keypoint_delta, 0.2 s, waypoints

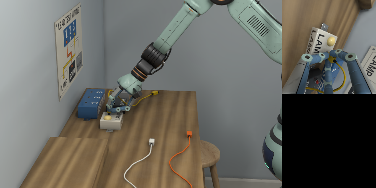R -107 649 1607, -62 77 -14, -78 -59 22, 9, tips 0 -8 143, 13 3 145, -15 5 145. Base. Camera 1557, 0 34 94, 100 0 0

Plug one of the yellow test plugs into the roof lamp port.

R500502500493495501506506497t500501499i488498495m511497495 B500500500
